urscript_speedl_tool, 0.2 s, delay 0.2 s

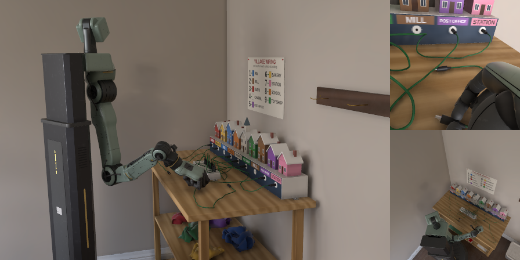R 9 605 1956, 19 88 43, 94 -3 -35, 0, tips 23 42 128, 25 66 131, 8 52 77, -13 50 70. Base. Camera 613, 0 17 99, 100 2 0

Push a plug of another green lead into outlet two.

speedl(in_tool([0.115, 0.170, -0.235, -0.64, 0.03, 0.36]), a=5)
rq_move(255)
set_thumb([0.000, -0.008, 0.003])
set_index([0.000, 0.005, 0.003])
set_middle([0.000, 0.000, 0.000])
set_ring([0.000, 0.006, -0.002])
set_base([0.000, 0.000, 0.00])
